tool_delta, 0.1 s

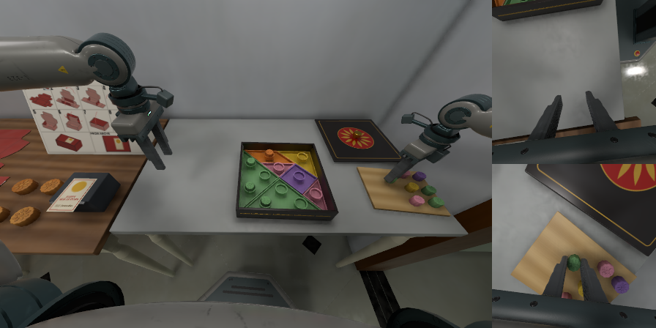R 527 473 354, 0 100 0, 91 0 41, 27. L -247 358 336, 0 100 0, -4 0 -100, 49. Base. Camera 1289, 0 75 66, 100 0 0

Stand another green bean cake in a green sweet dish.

R509483466500500500499 L500500500500500500500 B500500500
